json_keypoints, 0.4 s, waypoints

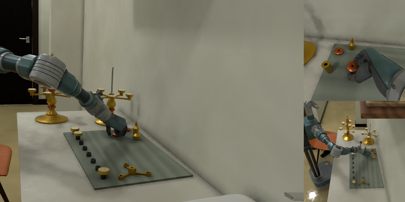R 524 -462 23, 38 34 -86, 67 -74 0, 32, tips 16 15 124, 15 78 126, 6 44 74, -10 41 66, -21 39 60. Base. Camera -601 -1403 495, 81 55 -20, 57 -82 7
{"arm": {"points": [479.2, -502.3, 125.9, 507.0, -442.5, 22.4, 541.9, -480.6, 22.6], "thumb": [16.0, 14.6, 124.4], "index": [15.1, 78.5, 125.8], "middle": [5.7, 43.9, 73.8], "ring": [-9.7, 40.5, 65.7], "little": [-21.4, 38.9, 59.6]}, "base": [0.0, 0.0, 0.000]}

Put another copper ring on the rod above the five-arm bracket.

{"arm": {"points": [479.5, -502.1, 124.1, 513.5, -449.6, 20.5, 535.4, -473.6, 20.6], "thumb": [15.0, 20.3, 124.5], "index": [15.2, 70.1, 125.9], "middle": [5.7, 43.9, 73.9], "ring": [-9.8, 40.6, 64.9], "little": [-21.2, 38.8, 59.6]}, "base": [0.0, 0.1, 0.000]}
